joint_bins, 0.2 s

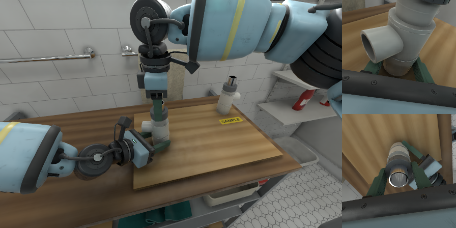R joints 150 17 -98 84 -65 92 -15, 529 -53 153, 0 2 -100, -99 16 0, 51. L joints 143 24 -128 118 -20 -28 -55, 528 -52 35, 48 -81 -34, -86 -51 -1, 57. Torso joints 298. Base. Camera 231 -20 371, 77 -18 -61, -23 -97 0

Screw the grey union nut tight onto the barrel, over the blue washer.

134 128 119 129 134 120 213 96 128 128 128 128 128 128 128 110 128 128 128 128
